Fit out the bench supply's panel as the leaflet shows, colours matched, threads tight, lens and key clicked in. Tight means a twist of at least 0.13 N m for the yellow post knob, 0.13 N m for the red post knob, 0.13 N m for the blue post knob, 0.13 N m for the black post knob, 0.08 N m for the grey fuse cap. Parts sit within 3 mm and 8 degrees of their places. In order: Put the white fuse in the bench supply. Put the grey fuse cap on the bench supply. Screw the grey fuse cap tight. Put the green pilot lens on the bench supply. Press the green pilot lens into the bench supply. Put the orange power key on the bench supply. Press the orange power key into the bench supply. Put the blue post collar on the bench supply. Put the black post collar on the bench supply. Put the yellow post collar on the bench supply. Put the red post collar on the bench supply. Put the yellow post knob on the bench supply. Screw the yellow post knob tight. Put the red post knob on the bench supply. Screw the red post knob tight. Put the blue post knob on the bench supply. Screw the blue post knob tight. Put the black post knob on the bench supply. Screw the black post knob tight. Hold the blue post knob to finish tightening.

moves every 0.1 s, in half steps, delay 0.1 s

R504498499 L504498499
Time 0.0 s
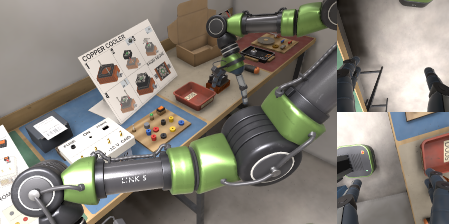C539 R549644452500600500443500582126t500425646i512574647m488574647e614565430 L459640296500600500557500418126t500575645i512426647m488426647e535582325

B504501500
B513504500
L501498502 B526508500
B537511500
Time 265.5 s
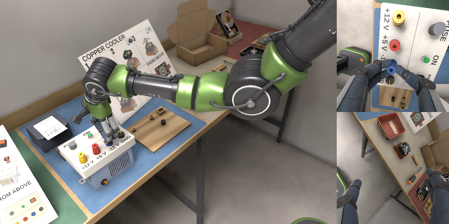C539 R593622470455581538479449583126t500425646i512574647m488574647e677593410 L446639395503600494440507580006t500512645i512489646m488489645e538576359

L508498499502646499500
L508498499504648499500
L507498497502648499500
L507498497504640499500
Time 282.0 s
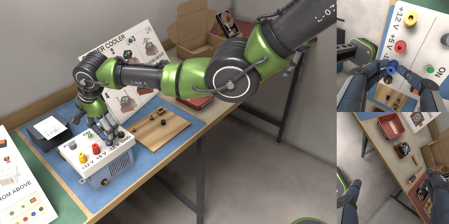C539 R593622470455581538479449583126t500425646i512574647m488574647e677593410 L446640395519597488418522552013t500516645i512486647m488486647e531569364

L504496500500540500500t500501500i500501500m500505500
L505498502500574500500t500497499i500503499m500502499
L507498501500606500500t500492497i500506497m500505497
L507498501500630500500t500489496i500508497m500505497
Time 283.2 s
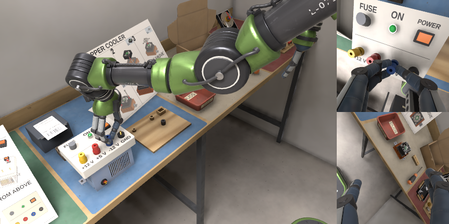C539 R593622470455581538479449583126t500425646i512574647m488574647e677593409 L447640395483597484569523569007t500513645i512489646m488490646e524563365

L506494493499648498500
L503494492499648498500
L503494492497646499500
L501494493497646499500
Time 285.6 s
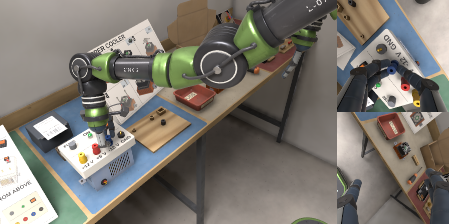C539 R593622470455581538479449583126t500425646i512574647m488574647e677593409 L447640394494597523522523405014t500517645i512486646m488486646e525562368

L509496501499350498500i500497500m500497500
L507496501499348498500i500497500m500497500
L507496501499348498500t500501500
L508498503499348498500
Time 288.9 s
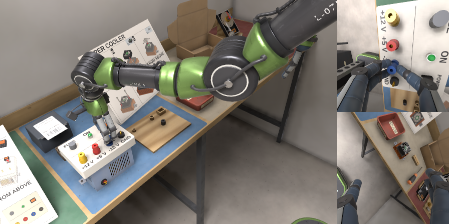C539 R593622470455581538479449583126t500425646i512574647m488574647e677593410 L446640395513597480446524581009t500515646i512489646m488489647e530568364

L511498500502646499500
L511496500502646499500m500508496
L510496498502646499500
L509496496502648499500
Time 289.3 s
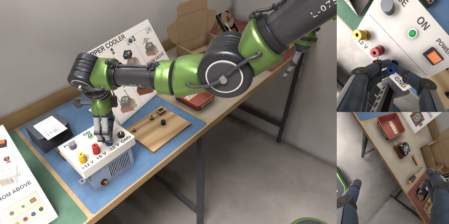C539 R593622470455581538479449583126t500425646i512574647m488574647e677593409 L447640395495597477518523595007t500513645i512489646m488490646e527566364

L509496494501648497500m500508497
L509496494499648498500
L508496493499646498500
L505496491499646498500
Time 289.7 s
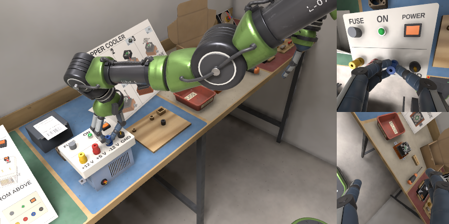C539 R593622470455581538479449583126t500425646i512574647m488574647e677593409 L447640395479597490586523545007t500513645i512489646m488489646e523562365

L505496491499646498500
L503496492497648499500
L501496491498648501500
L499496492498648501500
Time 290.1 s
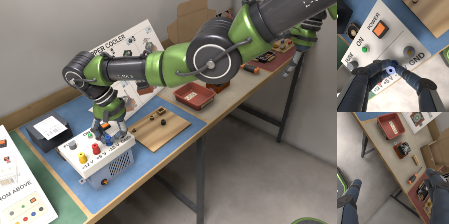C539 R593622470455581538479449583126t500425646i512574647m488574647e677593410 L447640394478597505595523480006t500513645i512489646m488489646e522560367

L499496492498648501500
L498496494498648501500
L496496495498648501500
L497496497498648501500
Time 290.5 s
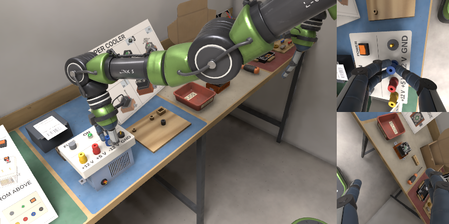C539 R593622470455581538479449583126t500425646i512574647m488574647e677593410 L447640394488597520553523418006t500513645i512489646m488489646e523560368

L495496498499648503500
L496496500499640503500
L497496499497602503500
L500496500497560503500
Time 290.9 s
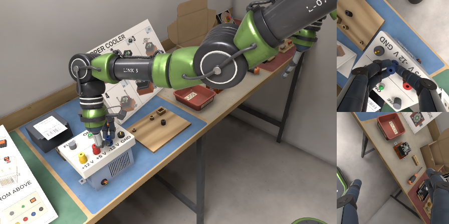C539 R593622470455581538479449583126t500425646i512574647m488574647e677593410 L446640393507597522474523406006t500513645i512489646m488489646e526564367

Lt500490496i500508497m500507498
Lt500492497i500507498m500506498
L504496499
hold
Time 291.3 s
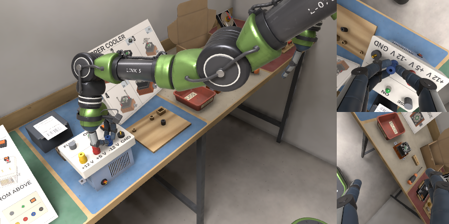C539 R593622470455581538479449583126t500425646i512574647m488574647e677593410 L446640393508598520463522410007t500513645i512488647m488489646e527565367

Li500507497
Lt500494498i500505498m500504499
L504496499500494500500t500498499i500502499m500502499
L504496499502482499500t500501500i500499500m500499500
L506498500502444499500t500502500i500498500m500498500
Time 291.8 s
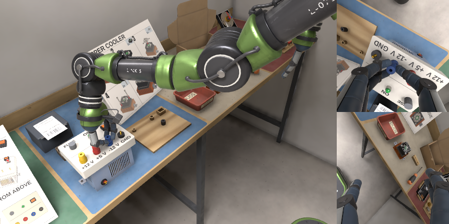C539 R593622470455581538479449583126t500425646i512574647m488574647e677593410 L446640393508598521465522409008t500514645i512488647m488488647e527565367

L508498499502404499500t500503500i500496500m500497500
L511498500500370500500t500504500i500495500m500496500
L511498500500356500500t500505500i500495500m500495500
L511496500499350498500t500504500
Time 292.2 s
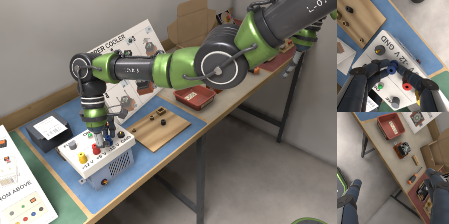C539 R593622470455581538479449583126t500425646i512574647m488574647e677593410 L446640394497597523512523404016t500517645i512484647m488485647e525562368

L511496500499350498500t500502500
L509496501499348498500
L510498503499348498500t500499500
L508496503499348498500
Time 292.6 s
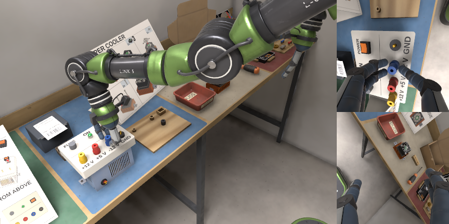C539 R593622470455581538479449583126t500425646i512574647m488574647e677593410 L447640394481597514578523442021t500520645i512482647m488482647e522560368

L506496504499348498500
L504496505499348498500
L503496503502348499500
L503496503502348499500
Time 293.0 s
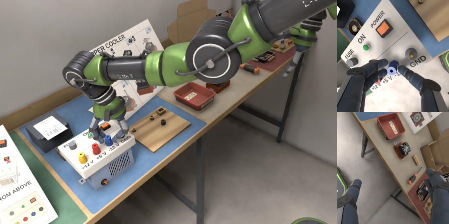C539 R593622470455581538479449583126t500425646i512574647m488574647e677593410 L447640395477597495596523518021t500519645i512482647m488482647e522560366

L503496503502348499500
L501498504502348499500
L500498504502348499500
L499498503503348501500
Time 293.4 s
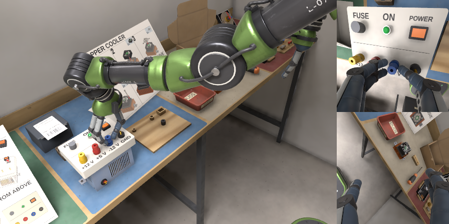C539 R593622470455581538479449583126t500425646i512574647m488574647e677593410 L447640395486597482560523576021t500519645i512482647m488482647e524563365

L498498501501348502500
L498496501501350502500
L497498499501350502500
L497496499501350502500
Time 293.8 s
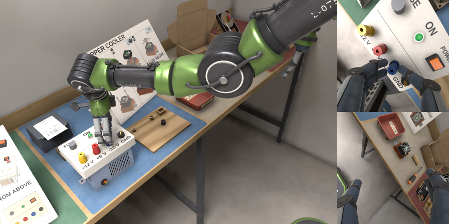C539 R593622470455581538479449583126t500425646i512574647m488574647e677593410 L446640395506597477476524594021t500519645i512482647m488482647e529567364

L497498499501356502500
L498496501501394504500
L498496501501438504500
hold
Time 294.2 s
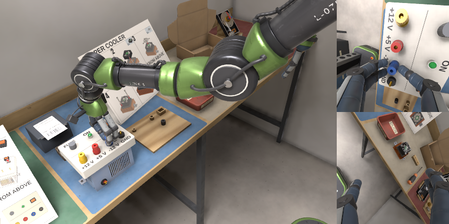C539 R593622470455581538479449583126t500425646i512574647m488574647e677593410 L446640395519597487420523555021t500519645i512482647m488482647e530569364

L504498499
hold
hold
L504498500500502500500t500496500i500504500m500505500
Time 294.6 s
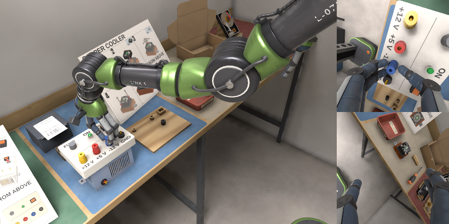C539 R593622470455581538479449583126t500425646i512574647m488574647e677593410 L446640395519597488416522550021t500519645i512482647m488482647e531569364

L504498500500504500500t500495500i500505500m500506500
L504498500500508500500t500495500i500505500
L504496500500512500500t500495500i500505500m500506500
L504496500500524500500t500499500i500505500m500506500
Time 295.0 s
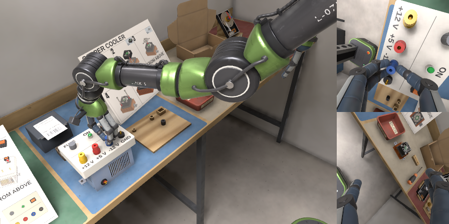C539 R593622470455581538479449583126t500425646i512574647m488574647e677593410 L446640395519597488418522553011t500515646i512486647m488487647e531569364

L504496500500540500500t500499499i500501499m500502499
L507498501500574500500t500494497i500504497m500504497
L507498501500606500500t500489495i500507496m500507496
L507498501500630500500m500505497
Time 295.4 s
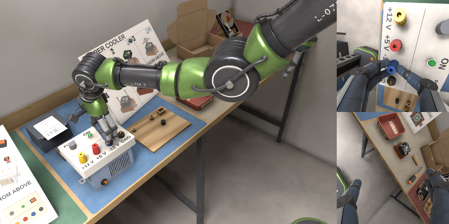C539 R593622470455581538479449583126t500425646i512574647m488574647e677593410 L446640395514597482439523576008t500514645i512488646m488490646e530569364

L509496501502642499500t500489496i500507498m500505498
L509496501502646499500t500489496i500507498m500506498
L510496498502648499500t500488495i500508497m500508497
L510496498502648499500
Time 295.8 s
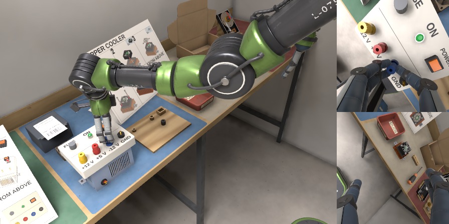C539 R593622470455581538479449583126t500425646i512574647m488574647e677593409 L447641395497597477509523597007t500513645i512488646m488490646e528566364

L509494496502648499500
L509494494501646497500m500507497
L507494495499646498500
L506494493499646498500
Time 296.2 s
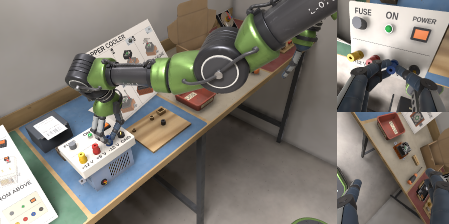C539 R593622470455581538479449583126t500425646i512574647m488574647e677593409 L447641395483597484569523569007t500513644i512488646m488490646e525564364

L506494493499648498500
L503494492499648498500
L503494492497648499500
L501494493498648501500
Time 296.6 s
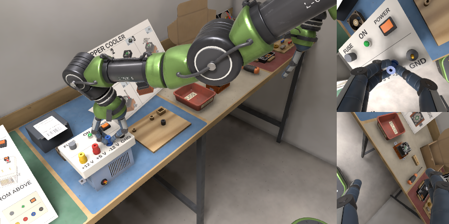C539 R593622470455581538479449583126t500425646i512574647m488574647e677593410 L447641394477597501597523499007t500513644i512488646m488490646e522560366

L501494493498648501500
L500494494498648501500
L498494494498648501500
L499494496496648501500
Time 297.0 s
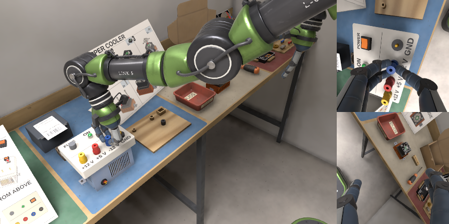C539 R593622470455581538479449583126t500425646i512574647m488574647e677593410 L447641394486597519561524424007t500513644i512488646m488490646e523560367

L497494497496648501500
L497494499496648501500
L497494499496640501500
L500494500499604503500
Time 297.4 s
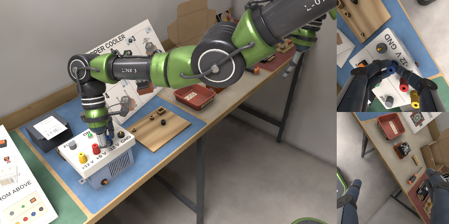C539 R593622470455581538479449583126t500425646i512574647m488574647e677593409 L446641394504597523489523403007t500513644i512488646m488490646e526563368

L502494499499562503500
hold
hold
hold
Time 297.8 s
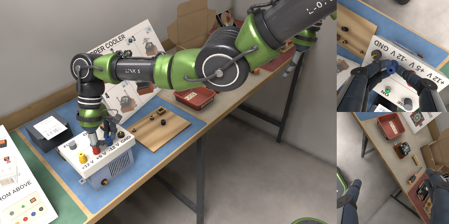C539 R593622470455581538479449583126t500425646i512574647m488574647e677593409 L446641394509597521464523410007t500513644i512488646m488490646e527565367

hold
L504496499500500500500
hold
hold
hold
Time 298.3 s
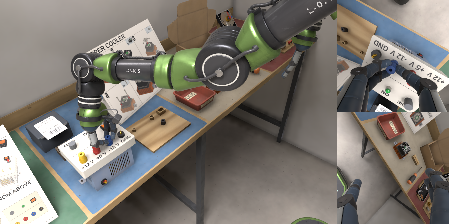C539 R593622470455581538479449583126t500425646i512574647m488574647e677593409 L446641394509597521463523410007t500513644i512488646m488490646e527564367

L506496498501494502500t500490497m500506498
L506496498501480502500t500496499i500503499m500503499
L508496499501442502500t500501500i500499500m500499500
L510496498501402502500t500502500i500498500m500498500
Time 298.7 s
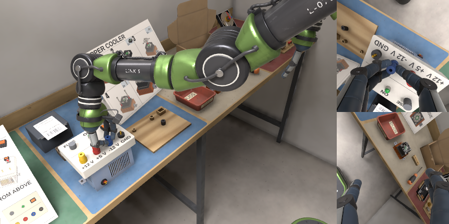C539 R593622470455581538479449583126t500425646i512574647m488574647e677593409 L446641394508597521468523408008t500513645i512488646m488489646e527565367

L513496499500370500500t500503500i500497500m500497500
L511496500498354501500t500503500i500496500m500497500
L511496500497350499500t500502499
L509496501497350499500
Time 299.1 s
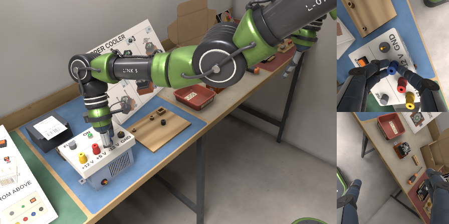C539 R593622470455581538479449583126t500425646i512574647m488574647e677593409 L447641394490597521540523412015t500517645i512484646m488486646e524562368

L509496501499350498500t500501500i500498500m500497500
L507496501499348498500t500501501m500497500
L507496501502348499500t500501501i500498501m500497500
L506496504502348499500t500501501
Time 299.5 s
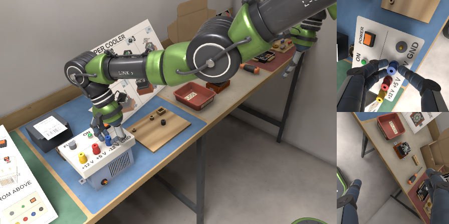C539 R593622470455581538479449583126t500425646i512574647m488574647e677593410 L447641394479597509588523459018t500518645i512483646m488483646e522559368

L506496504502348499500
L504496505501348497500
L501496504501348497500
L501498504502348499500
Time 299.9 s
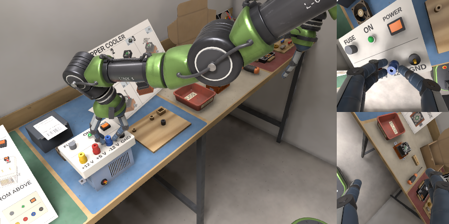C539 R593622470455581538479449583126t500425646i512574647m488574647e677593409 L447640395480597489586523546021t500519646i512481647m488482646e523561366

L501498504502348499500
L501498504502348499500
L499496503502348499500
L498498501501348502500
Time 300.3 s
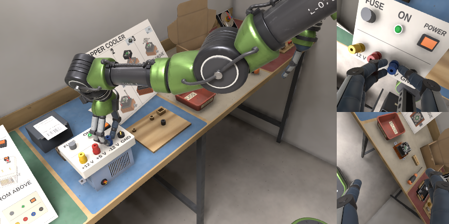C539 R593622470455581538479449583126t500425646i512574647m488574647e677593410 L447640395495597478525523594021t500519646i512481647m488482646e526565364

L497496499501348502500
L497498499501348502500
L497496499501350502500
L499498498501356502500
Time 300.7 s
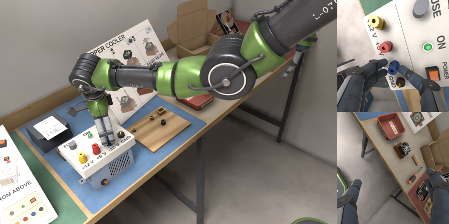C539 R593622470455581538479449583126t500425646i512574647m488574647e677593410 L446640394511597479457524587021t500519646i512481647m488482646e529567363

L500498500501394504500
L498496501501438504500
L501496502
hold
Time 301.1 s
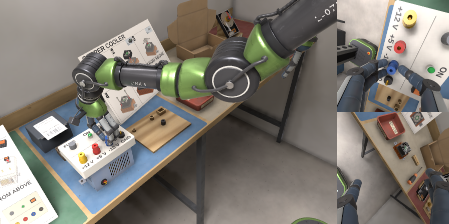C539 R593622470455581538479449583126t500425646i512574647m488574647e677593410 L446640395519597488417522551021t500519646i512481647m488482646e531569364

hold
hold
L504498499500502500500t500495500i500505500m500504500
L504498499500504500500t500494500i500506500m500505500
L504498499500508500500
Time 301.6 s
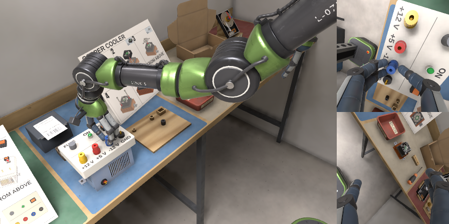C539 R593622470455581538479449583126t500425646i512574647m488574647e677593410 L446640395519597488416522550019t500519646i512482647m488482646e531569364

L504498499500512500500t500494500i500506500m500505500
L504498500500524500500t500499500i500506500m500505500
L506498500500540500500t500498499i500501499m500501500
L507498501500570500500t500490495i500507496m500506497
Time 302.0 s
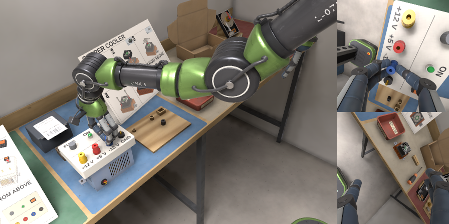C539 R593622470455581538479449583126t500425646i512574647m488574647e677593410 L446640395518597487420522555010t500514646i512488648m488487647e531569364

L508498503500598500500t500481491i500513494m500512495
L510498503500620500500t500475487i500517492m500516492
L510496503500630500500
L511496500502634499500
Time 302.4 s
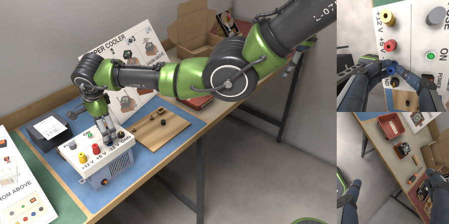C539 R593622470456581538479449583126t500425646i512574647m488574647e677593409 L446641395509597479458523588006t500512645i512490646m488489646e529568364

L513494499502636499500t500478489
L512494497502636499500
L511496496501632497500
L509494496499616498500
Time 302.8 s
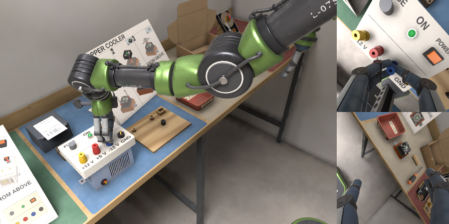C539 R593622470455581538479449583126t500425646i512574647m488574647e677593409 L447641395493597478527523593005t500512645i512490646m488490646e527565364

L509494496499596498500
L507494495499580498500
L507494495499570498500
L507494495500568500500
